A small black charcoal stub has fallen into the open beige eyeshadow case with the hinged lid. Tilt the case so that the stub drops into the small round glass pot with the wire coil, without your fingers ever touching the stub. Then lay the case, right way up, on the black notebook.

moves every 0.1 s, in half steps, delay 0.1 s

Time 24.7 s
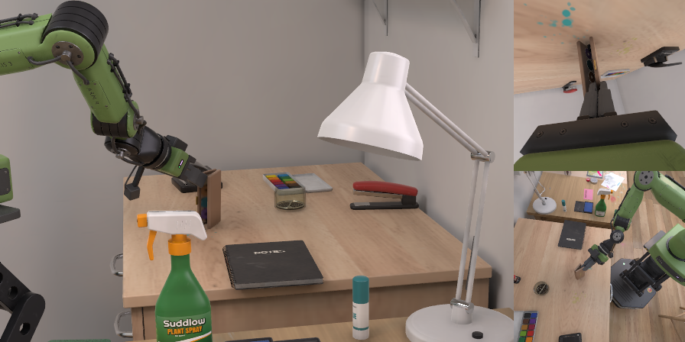C513 R469600676552555565427491567006e427519597

R501500496500490500500
R500500497498492499500
R500502497498492499500
hold
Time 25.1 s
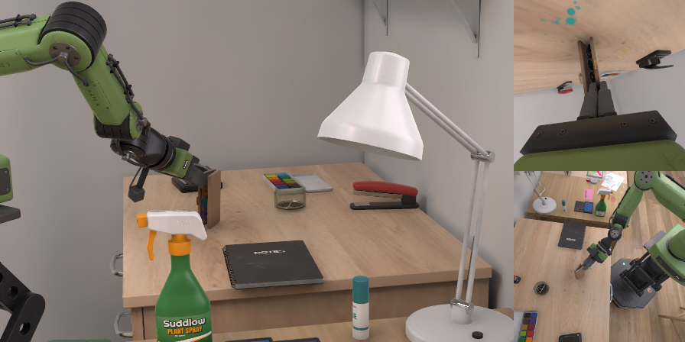C513 R469600676548554569422491562006e426520596

R501500496500496500500
hold
hold
hold
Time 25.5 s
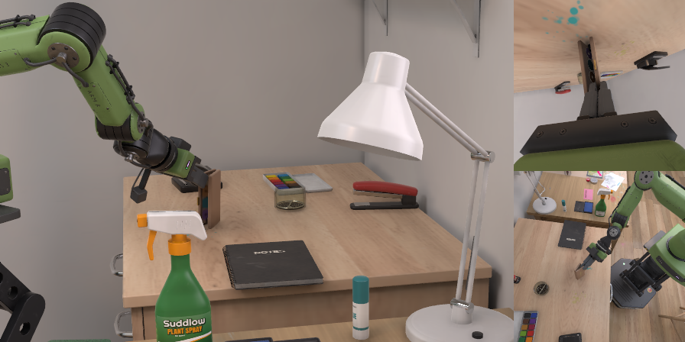C513 R469600675546554570420491560006e426520595

R500502500498498499500
R501502498498496499500
R501500498500496500500
R501500498500496500500
